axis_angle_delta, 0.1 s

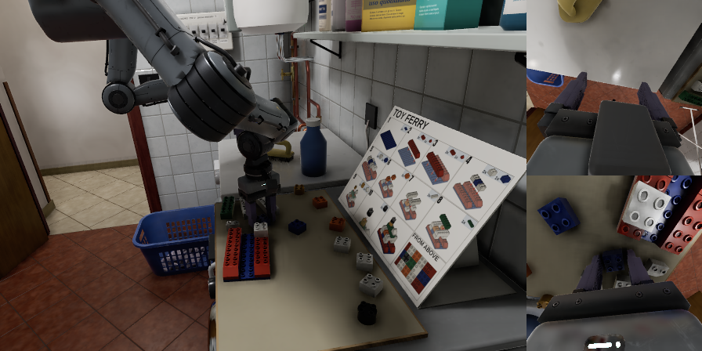R 299 -145 28, 0 0 -100, -93 -36 0, 45. L 294 260 137, 0 0 -100, 0 -100 0, 94. Base. Camera 205 -878 474, 13 91 -40, 98 -17 -7

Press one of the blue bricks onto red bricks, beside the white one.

right position: 0.0 0.0 0.0; gripper: 0.5
base: 0.0 0.0 0.0
